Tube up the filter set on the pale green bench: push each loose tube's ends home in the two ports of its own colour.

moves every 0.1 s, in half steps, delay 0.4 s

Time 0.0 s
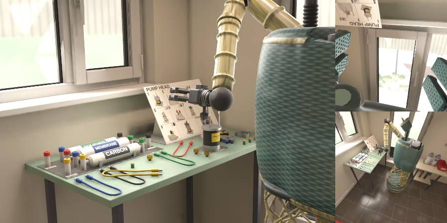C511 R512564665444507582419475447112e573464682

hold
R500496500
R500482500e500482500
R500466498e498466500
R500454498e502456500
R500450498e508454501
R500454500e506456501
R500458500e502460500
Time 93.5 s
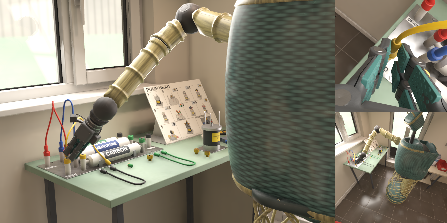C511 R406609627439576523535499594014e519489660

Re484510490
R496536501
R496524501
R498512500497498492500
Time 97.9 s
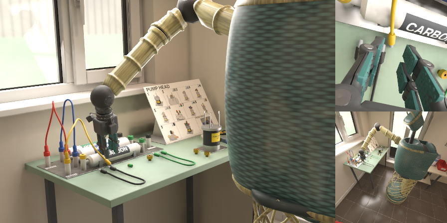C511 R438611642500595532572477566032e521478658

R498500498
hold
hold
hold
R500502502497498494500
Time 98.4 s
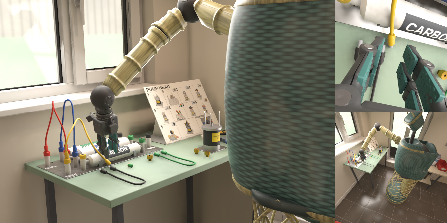C511 R438611642500595533572477566032e521478658

R498508502494496489500
R497516507488494480500
R497524509485492470500
R496526511484492466500
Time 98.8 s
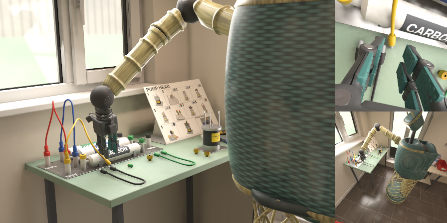C511 R437611642500595533572477566032e521478658

R495526509484492466500
R499526508488494476500
R501526504494496487500
R503518504497498494500
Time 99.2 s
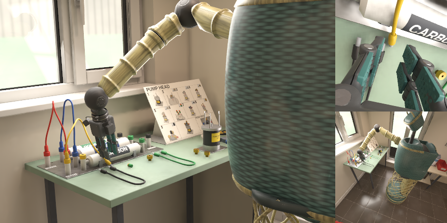C511 R437614644513596526565472571032e518484658

R502512502
hold
R500502500502500500468
hold
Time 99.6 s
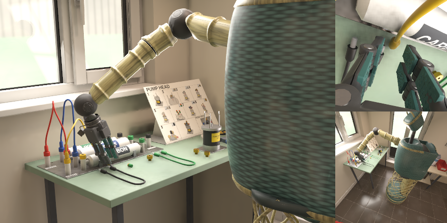C511 R437620646530594518556468576032e513494657

hold
hold
hold
hold
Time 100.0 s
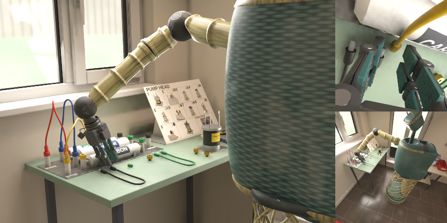C511 R437622646531593518555467577032e512495656

R498490498
R497480496
R495462495501498504500
R495444493499498508500
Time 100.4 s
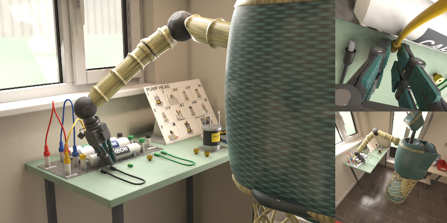C511 R437622646531593518555467576014e512495656

R496424488501494518500
R496414487503488532500
R484422487504482548500
R469440485506478560500
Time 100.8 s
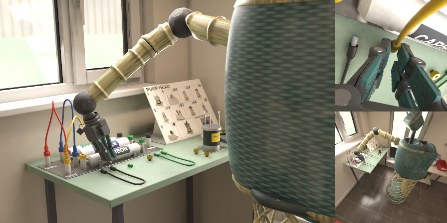C511 R436616645529594518555468577014e513493657

R455460485507476566500
R445478485507476566500e543476515
R441504488507480556500e511494504
R443522489505484542500e495528509
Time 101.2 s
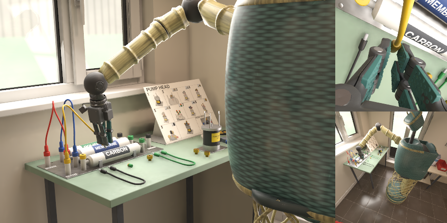C511 R433599643499597523554481582014e526478661

R460530492502490524500e492540512
R482524499502496510500
R494512499
hold
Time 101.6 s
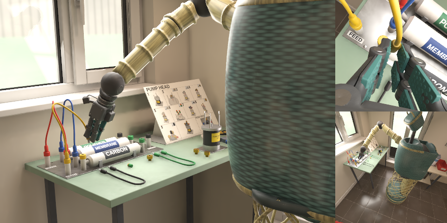C511 R422596639455586524545498589014e534473664

hold
hold
hold
hold
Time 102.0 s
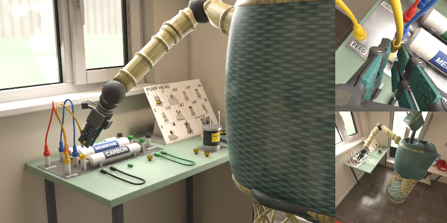C511 R418600639448582524542500591014e533478665

hold
R500506500
R500514500498500500500
R500524500
R500528500498500500500
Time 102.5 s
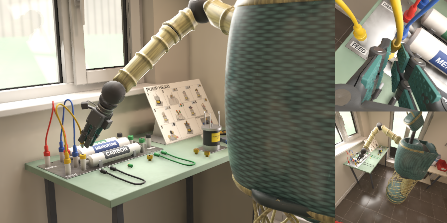C511 R418600639448582524542500591014e532478665

R500524498
R500520498
R500514498
R500508500
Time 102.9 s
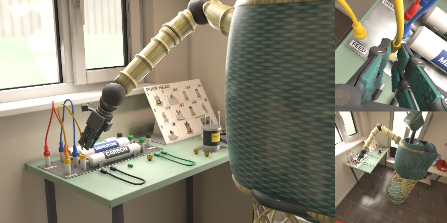C511 R418603639448582523542501591014e532480666

R500504500
hold
hold
R500506500
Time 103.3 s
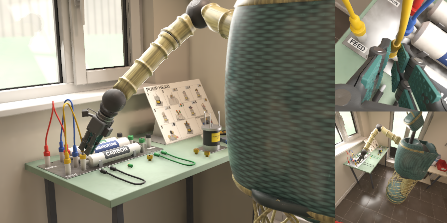C511 R418608639448582523542502591014e530484666

R500512500498500498500
R498520500497500494500
R498530500e485512494
R498534500499500494500e485518496
R498540500497500492500e483520495
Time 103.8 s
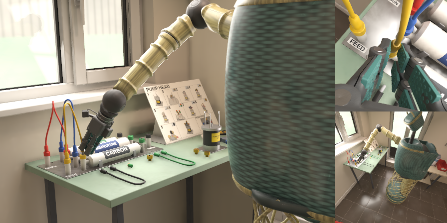C511 R418608639448582523542502591014e530484666

R498544500
R498540500
hold
hold
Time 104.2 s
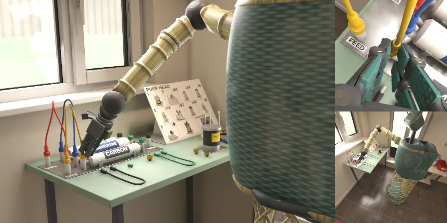C511 R417610639448583523542502591014e529486666

R498528500
R500516500497498492500
R500506500497500496500
R500496500500500498500
